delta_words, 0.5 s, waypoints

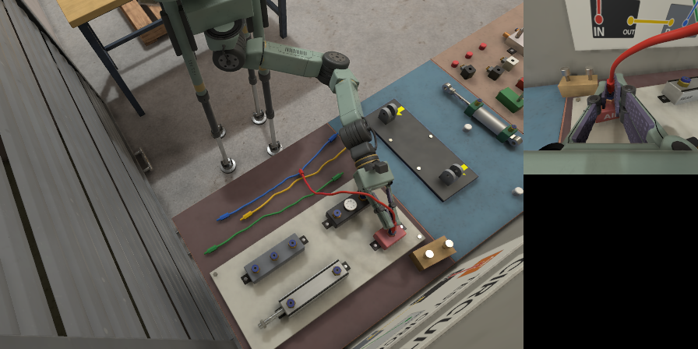R 253 870 280, 28 21 -94, -95 -3 -30, 11. Base. Camera 960, -8 90 44, 100 9 0

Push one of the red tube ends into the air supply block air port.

R right 3 down 33 near 8 tipaway 4 tipleft 2 close 10 B500500500
